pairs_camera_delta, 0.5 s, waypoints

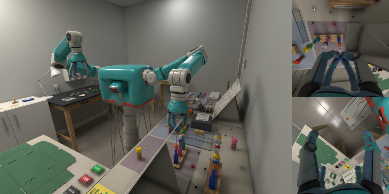R -400 -140 853, 5 95 30, 84 12 -52, 126, tips 0 -73 123, 72 0 123, 0 72 123, -72 0 123. L 132 133 585, 0 97 24, 25 23 -94, 11, tips 0 11 123, 11 0 123, 0 -13 123, -14 0 123. Base. Camera 496, -5 -95 -29

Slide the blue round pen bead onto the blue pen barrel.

R: position x=+0 y=-1 z=+1 rotation rx=-0.1 ry=-0.1 rz=+0.0 | L: position x=+1 y=+5 z=-1 rotation rx=-0.2 ry=+0.0 rz=-0.2 grip=-11 thumb thumb_x=+0 thumb_y=-8 thumb_z=-4 index index_x=-8 index_y=-2 index_z=-4 middle middle_x=+0 middle_y=+11 middle_z=-5 ring ring_x=+8 ring_y=-2 ring_z=-4 | base forward=+0 left=+0 turn_left=+0.0
